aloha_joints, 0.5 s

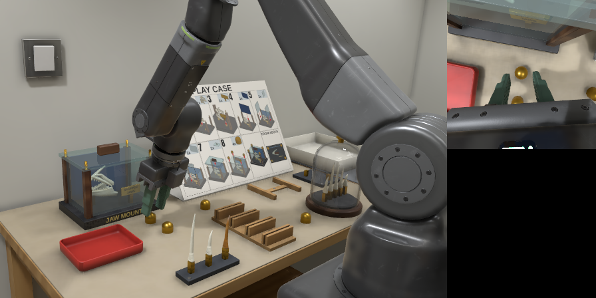R joints -12 52 94 4 18 -7, 595 50 40, 28 8 -96, 27 -96 0, 37. Torso joints 494. Base. Camera -178 545 436, 72 -64 -27, -66 -75 4
[-0.207, 0.900, 1.632, 0.064, 0.309, -0.120, 0.33, 0.494, 0.000, 0.000, 0.000]

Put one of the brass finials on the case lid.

[-0.203, 0.958, 1.596, 0.100, 0.294, -0.187, 0.14, 0.494, 0.000, 0.000, 0.000]
